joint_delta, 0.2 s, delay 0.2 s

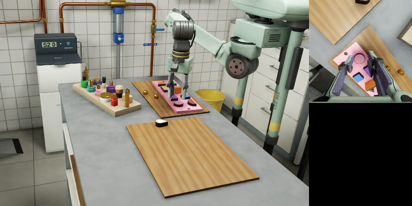R joints 59 110 -69 129 -62 93 25, 551 66 76, 0 -1 -100, 76 -65 0, 39. Torso joints 577. Base. Camera 1038 1103 545, -32 -85 -41, -94 33 5

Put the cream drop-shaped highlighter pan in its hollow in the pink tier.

R396506452412472499808500
